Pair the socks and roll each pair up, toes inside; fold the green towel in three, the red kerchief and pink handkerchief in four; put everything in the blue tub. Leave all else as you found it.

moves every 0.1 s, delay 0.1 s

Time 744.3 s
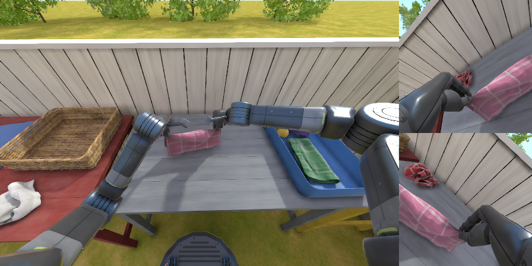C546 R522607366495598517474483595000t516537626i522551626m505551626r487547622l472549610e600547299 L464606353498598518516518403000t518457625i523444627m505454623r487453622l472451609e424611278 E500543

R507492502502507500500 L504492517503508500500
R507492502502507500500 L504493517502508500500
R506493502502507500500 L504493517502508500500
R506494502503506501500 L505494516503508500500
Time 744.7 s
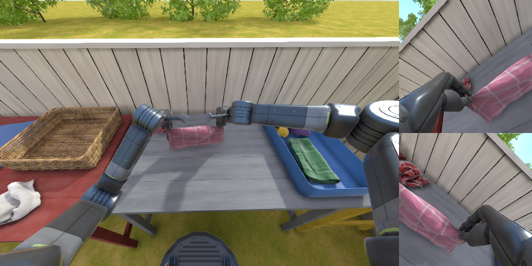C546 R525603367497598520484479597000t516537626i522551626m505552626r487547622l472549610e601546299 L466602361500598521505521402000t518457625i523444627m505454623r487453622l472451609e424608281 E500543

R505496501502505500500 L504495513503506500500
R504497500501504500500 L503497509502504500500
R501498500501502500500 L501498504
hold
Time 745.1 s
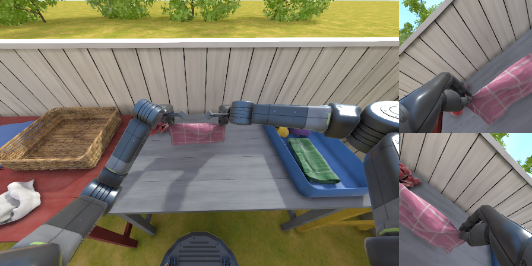C546 R527602368498597523492477597000t516537626i522551626m505552626r487547622l472549610e601546299 L467601367501597524496524403000t518457624i523444627m505454623r487453622l472451609e424606284 E500543

R500499499
hold
hold
hold
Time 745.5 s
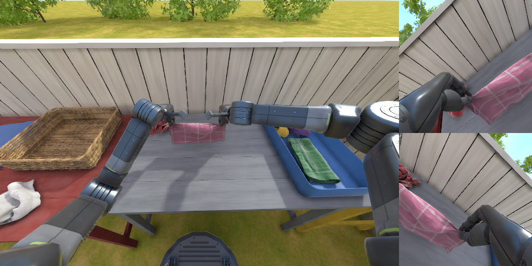C546 R527602368498597524492476597000t516538625i522551626m505552626r487547622l472549610e601546299 L467601367501597524495524403000t518457624i523444627m505454623r487453622l472451609e424606284 E500543

hold
hold
hold
hold
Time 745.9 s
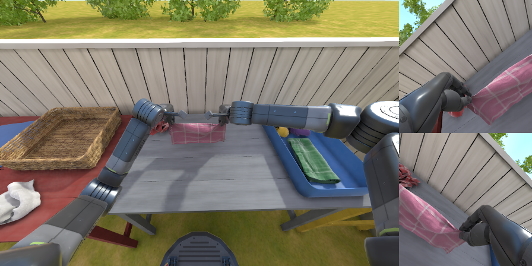C546 R527602368498597524492476597000t515538625i522551626m505552626r487547622l472549610e601546299 L467601367501597524495524403000t518457624i523444627m505454623r487453622l472451609e424606284 E500543

hold
hold
hold
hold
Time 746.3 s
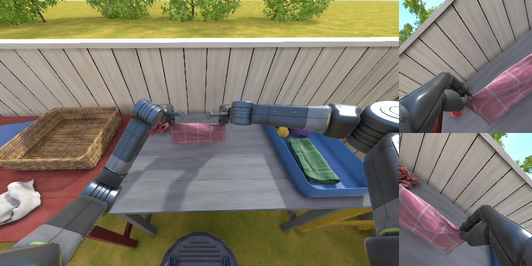C546 R527602368498597524492476597000t515538625i522551626m505553626r487547622l472549610e601546299 L467601367501597524495524403000t518457624i523444627m505454623r487453622l472451609e424606284 E500543

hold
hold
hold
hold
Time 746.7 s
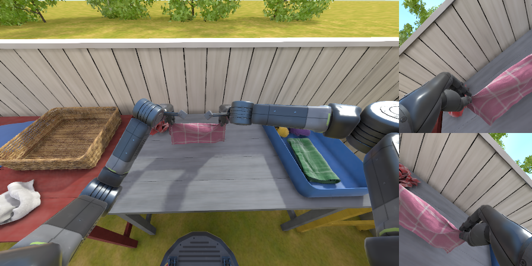C546 R527602368498597524492476597000t515538625i522551626m505553626r487547622l472549610e601546299 L467601367501597524495524403000t518457624i523444627m505454623r487453622l472451609e424606284 E500543

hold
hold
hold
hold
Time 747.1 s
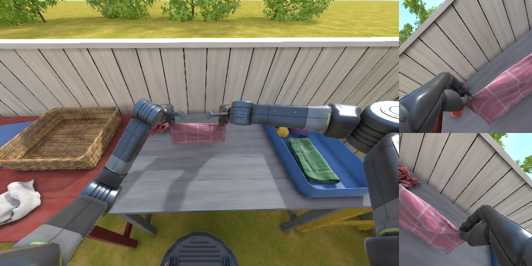C546 R527602368498597524492476597000t514538625i522551626m505553626r487547622l472549610e601546299 L467601367501597524495524403000t518457624i523444627m505454623r487453622l472451609e424606284 E500543

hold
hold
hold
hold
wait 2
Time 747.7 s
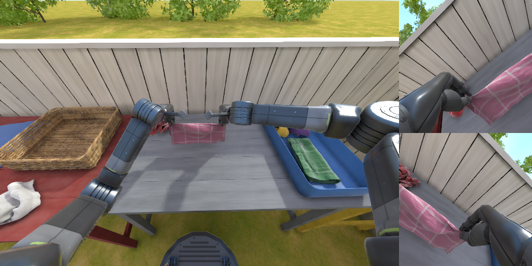C546 R527602368498597524492476597000t514538625i522551626m505553626r487547622l472549610e601546299 L467601367501597524495524403000t518457624i523444627m505454623r487453622l472451609e424606284 E500543

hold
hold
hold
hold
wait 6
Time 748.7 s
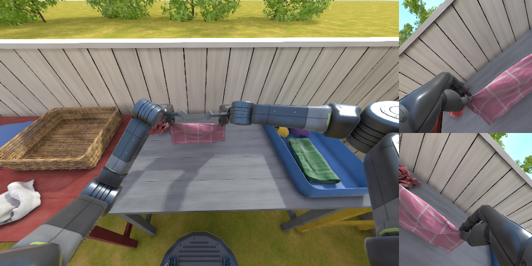C546 R527602368498597524492476597000t514538625i522551626m505553626r487547622l472549610e601546299 L467601367501597524495524403000t518457624i523444627m505454623r487453622l472451609e424606284 E500543

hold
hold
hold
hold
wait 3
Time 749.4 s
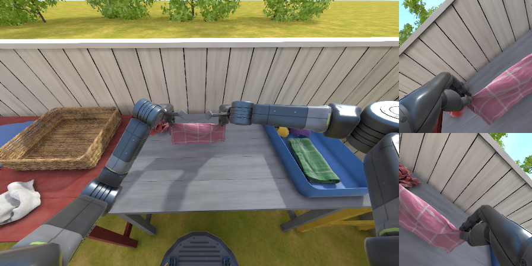C546 R527602368498597524492476597000t513538625i522551626m505553626r487547622l472549610e601546299 L467601367501597524495524403000t518457624i523444627m505454623r487453622l472451609e424606284 E500543

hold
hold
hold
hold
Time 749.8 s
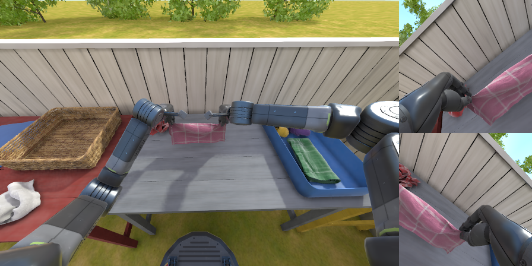C546 R527602368498597524492476597000t513539625i522551626m505554627r487547622l472549610e601546299 L467601367501597524495524403000t518457624i523444627m505454623r487453622l472451609e424606284 E500543

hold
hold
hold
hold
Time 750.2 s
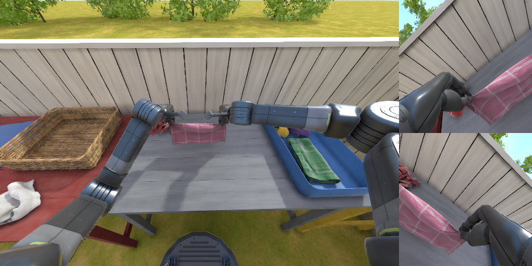C546 R527602368498597524492476597000t512539625i522550626m505555627r487547622l472549610e601546299 L467601367501597524495524403000t518457624i523444627m505454623r487453622l472451609e424606284 E500543

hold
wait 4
R500502498501500500500 L499503499501501500500
R500506498503500500500 L499507498503501500500
R500511498505500501500 L499512497505500500500
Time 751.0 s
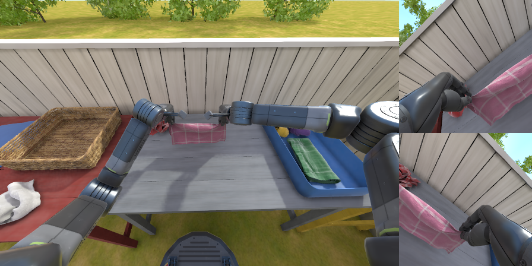C546 R527602368498597524492476597000t512539625i522550626m505555627r487547622l472549610e601546299 L467601367502597525495525403000t518457624i523444627m505454623r487453622l472451609e424607283 E500543

R499513497507500501500 L499516497507500500500
R500515496508500501500 L499518496508501500500
R500516495509500500500 L499517494508501499500
R500514491508500500500e504513497 L499515491507500499500
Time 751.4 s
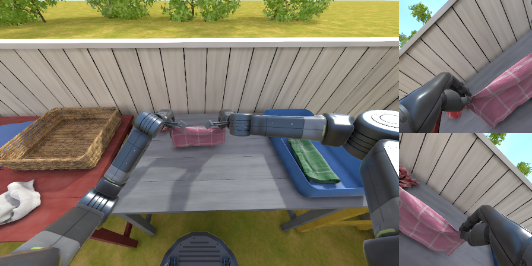C546 R527607368497595531492469595000t512539625i522550626m505555627r487547622l472549610e602552298 L467607367502595532494532405000t518457624i523444627m505454623r487453622l472451609e421612276 E500543

R500512487506500501500e503510497 L499512487506500500500
R501509484505500501500 L499510484505500500500
R501509483504500500500 L499509483504500499500i496525489
R500509483 L499509484
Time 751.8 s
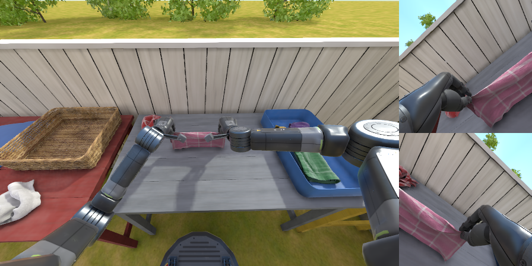C546 R528613364496591542493458591000t512539625i522550626m505555627r487547622l472549610e604557297 L467613363502591542494542409000t518457624i523444627m505454623r487453622l472451609e419617267 E500543

R500510484501500500500 L500509485501500500500
R500510484 L500509484e494504486
R500509485 L500509484e494504487
R500506487 L500507487e496503489
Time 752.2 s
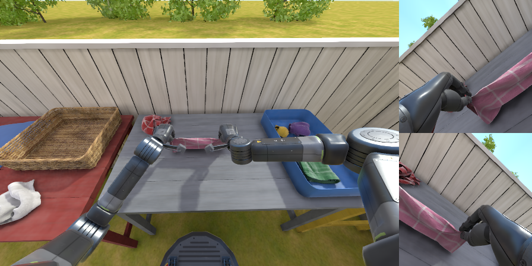C546 R528618357496590544493456590000t512539625i522550626m505555627r487547622l472549610e605562295 L467618356503590544494544410000t518457624i523444627m505454623r487453621l472451609e417620260 E500543

R500504490 L500505490
R500502494
hold
hold
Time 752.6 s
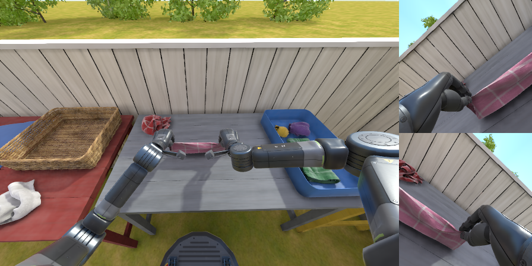C546 R528620353496590544493456590000t512539625i522550626m505555627r487547622l472549610e606563295 L467620353503590544494544410000t518457624i523444627m505454623r487453621l472451609e416621256 E500543

hold
L500499499
hold
R499501497 L500502496
R499504495 L500504494
